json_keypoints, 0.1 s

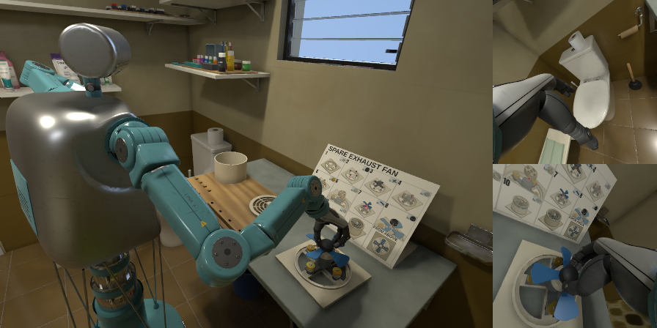R 418 -579 106, -1 1 -100, 72 -70 -1, 34, tips 14 22 124, 24 72 125, 7 71 125. L 365 447 157, 0 0 -100, -91 -42 0, 96, tips 15 12 123, 21 -106 124, 4 -106 125. Base. Camera -194 -767 627, 69 59 -42, 66 -75 4
{"right": {"points": [418.9, -579.6, 226.1, 398.6, -560.1, 106.4, 437.2, -597.8, 105.9], "thumb": [14.3, 22.4, 124.2], "index": [23.5, 71.6, 125.2], "middle": [6.6, 71.1, 125.1]}, "left": {"points": [365.2, 446.9, 276.7, 312.9, 422.0, 156.6, 417.9, 471.2, 156.7], "thumb": [15.2, 12.0, 123.1], "index": [21.2, -105.6, 124.2], "middle": [4.1, -106.2, 125.3]}, "base": [0.0, 0.0, 0.000]}

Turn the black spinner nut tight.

{"right": {"points": [418.8, -579.8, 227.1, 407.4, -555.1, 107.2, 430.4, -604.1, 107.1], "thumb": [15.3, 21.4, 124.2], "index": [23.5, 73.6, 125.2], "middle": [6.6, 74.1, 125.1]}, "left": {"points": [365.3, 446.6, 276.7, 313.0, 421.7, 156.7, 418.1, 470.9, 156.7]}}
